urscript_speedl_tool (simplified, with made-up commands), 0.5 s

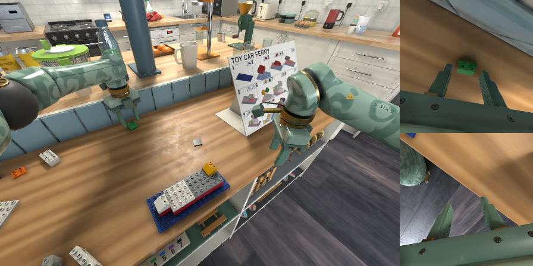R 224 354 301, 0 100 0, 10 0 100, 48. L -285 397 516, 0 100 0, 68 0 73, 48. Base. Head 10 42. Camera 435, 0 67 74, 100 0 0

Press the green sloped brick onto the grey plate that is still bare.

right: speedl(in_tool([0.000, 0.000, 0.000, 0.00, 0.00, 0.00]), a=5)
right: rq_move(143)
left: speedl(in_tool([-0.001, 0.001, 0.033, 0.00, 0.00, 0.00]), a=5)
left: rq_move(143)
set_base([0.000, 0.000, 0.000])
set_head([0.00, 0.00])
